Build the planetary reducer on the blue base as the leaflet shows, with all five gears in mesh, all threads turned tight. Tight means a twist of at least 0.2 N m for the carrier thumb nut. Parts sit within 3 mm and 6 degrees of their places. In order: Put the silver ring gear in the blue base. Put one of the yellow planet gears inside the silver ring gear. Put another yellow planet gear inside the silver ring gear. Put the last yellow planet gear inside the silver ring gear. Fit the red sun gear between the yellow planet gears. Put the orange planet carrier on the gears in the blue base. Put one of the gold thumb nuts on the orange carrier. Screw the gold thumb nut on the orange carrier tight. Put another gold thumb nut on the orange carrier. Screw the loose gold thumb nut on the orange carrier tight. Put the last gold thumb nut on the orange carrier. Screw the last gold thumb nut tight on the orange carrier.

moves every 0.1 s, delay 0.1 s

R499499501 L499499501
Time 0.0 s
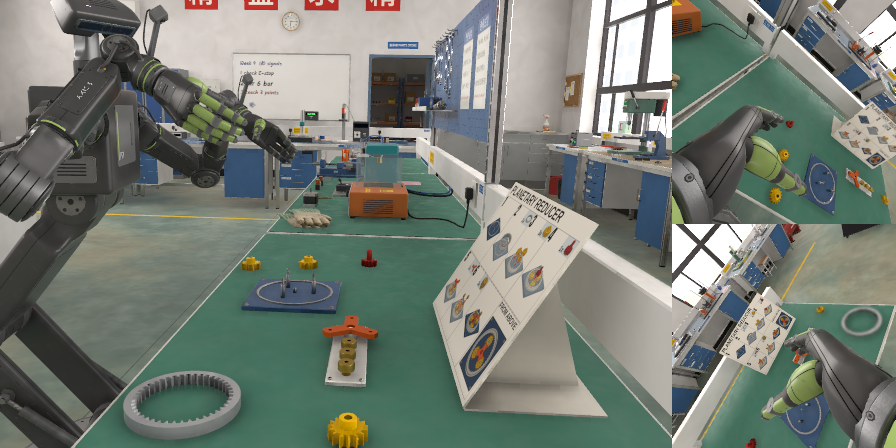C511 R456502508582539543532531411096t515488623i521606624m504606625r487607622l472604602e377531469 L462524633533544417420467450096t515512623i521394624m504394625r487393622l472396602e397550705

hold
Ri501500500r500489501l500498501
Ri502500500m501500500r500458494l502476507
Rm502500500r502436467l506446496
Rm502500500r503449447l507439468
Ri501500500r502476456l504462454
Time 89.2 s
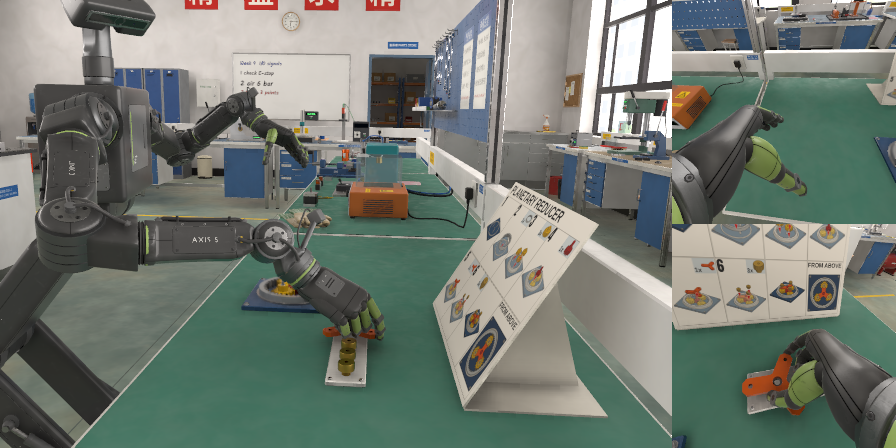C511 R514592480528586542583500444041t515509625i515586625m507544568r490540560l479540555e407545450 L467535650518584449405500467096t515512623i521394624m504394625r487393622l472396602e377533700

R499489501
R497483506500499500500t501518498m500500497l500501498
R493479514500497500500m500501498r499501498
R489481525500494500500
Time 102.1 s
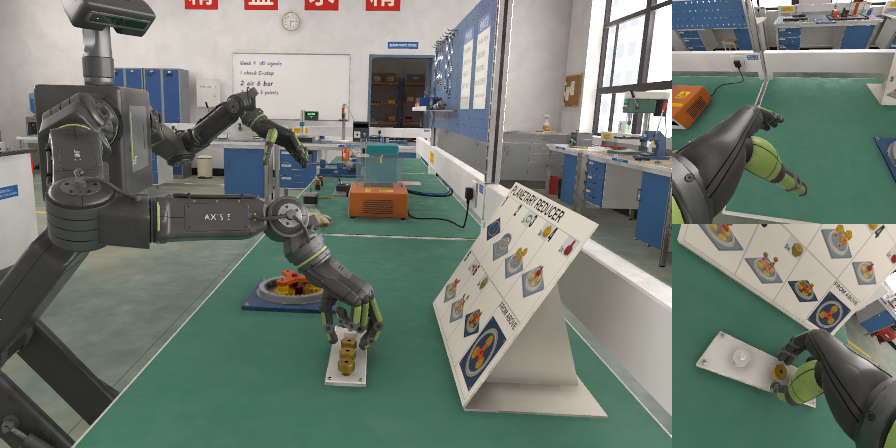C511 R509591467500600500598500480036t514522624i523572625m506573626r490541566l478539560e412537448 L468535650518584449405500467096t515512623i521394624m504394625r487393622l472396602e377533700

R499500501
Rt501505500i500496500m500494499
hold
Rm500495500
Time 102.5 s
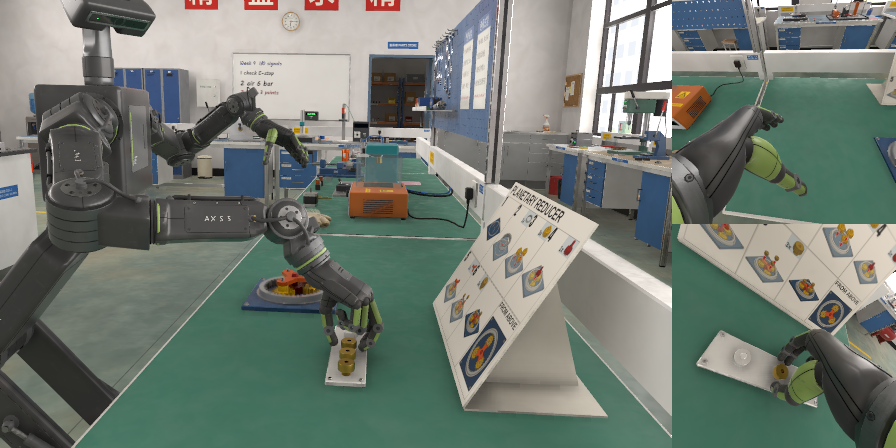C511 R509592467500600500598500480031t515524624i523570625m506570625r490541566l478539560e412537449 L467535650518584449405500467096t515512623i521394624m504394625r487393622l472396602e377533700

Rt500504500i500496500m500496500
Rt500503500m500496500
Rt500503500i500496500m500495500
Rt500499500i500496500m499500500
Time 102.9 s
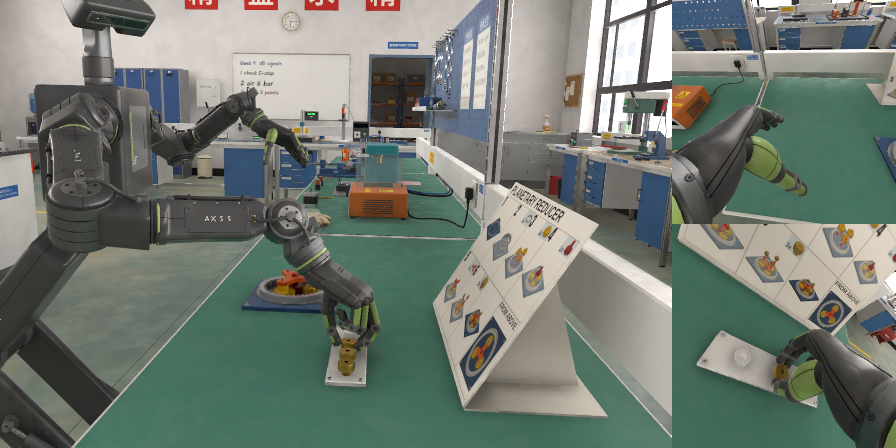C511 R509592467500600500598500480022t515528624i523565625m506565625r490541566l478539560e412537449 L467535650518584449405500467096t515512623i521394624m504394625r487393622l472396602e377533700

Ri500496500m500501500
Ri500496500
Rt500504499i500499499m500497499
Rt501510498i500497499m500494498r500500497l501501498
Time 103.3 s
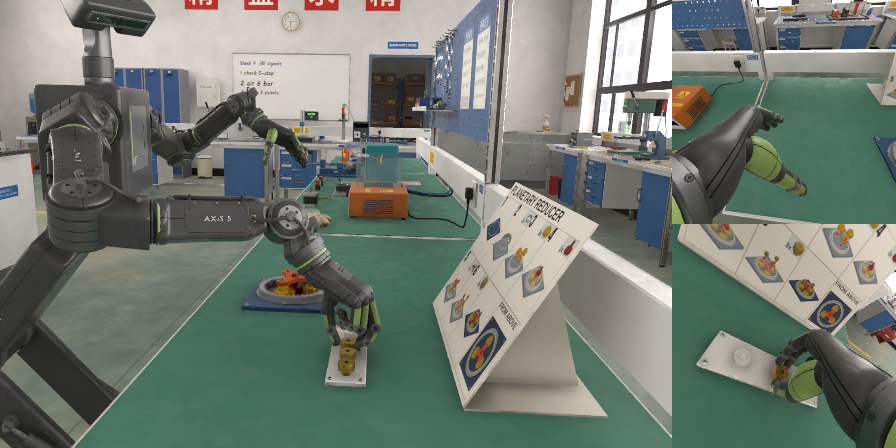C511 R509592467500600500598500480022t515527624i524563626m506565625r490541566l478539560e412537449 L468536650518584449405500467096t515512623i521394624m504394625r487393622l472396602e377533700

Rt500509498i500498499m500495499
Rt500509498i499496499m500496499r500500497l501500497
Rt500510498i499495499m500495499r500500497l501500497
Rm500494498r500500497
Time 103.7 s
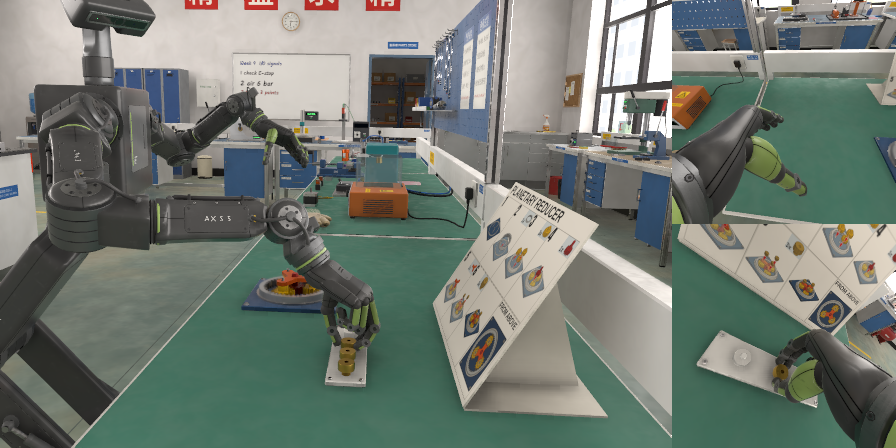C511 R509592467500600500598500480019t515529624i524563625m506564625r490540563l479539557e412537449 L467535650518584449405500467096t515512623i521394624m504394625r487393622l472396602e377533700

Rt501511497i499494498r500500497l500500498
Rm499493497r500500497l500500498
R499498500l500500498
R499494500i499495499r500501497l500501498
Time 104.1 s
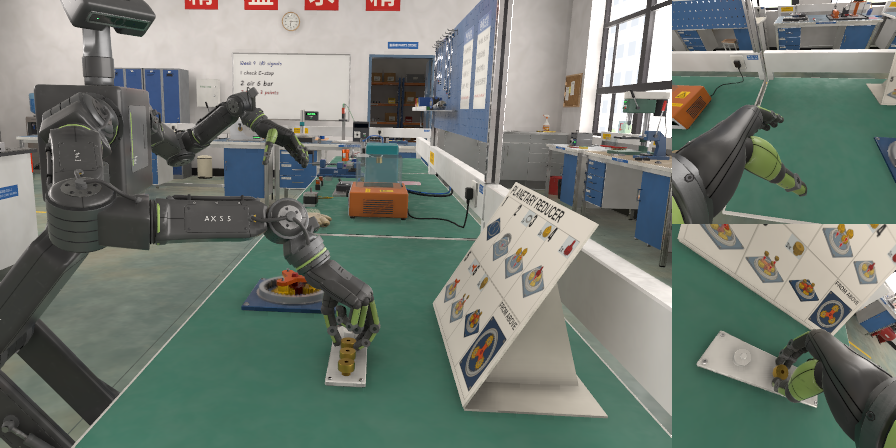C511 R509592467500600500598500480019t515529624i524562625m506563625r490540560l479540554e412537449 L467535650518584449405500467096t515512623i521394624m504394625r487393622l472396602e377533700

R499489500500499499500
R497483503500496499500
R495479507499492500500r499501498l500501499
R492480516499482500500t500512497e496485493
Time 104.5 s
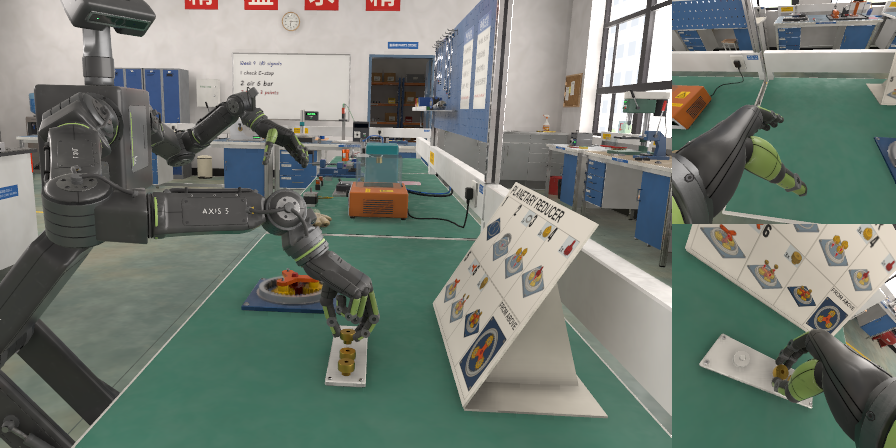C511 R509587468500600500599500484019t515529624i523562625m506563625r490541557l479541552e411536447 L467535650518584449405500467096t515512623i521394624m504394625r487393622l472396602e377533700

R488485524500472500500t501514496i499494498m500493497l500501499
R485488530500465500500t501515496i499493498m500492497r500501499
R483491533500461500500t501516495i499492497
R483493534500460500500
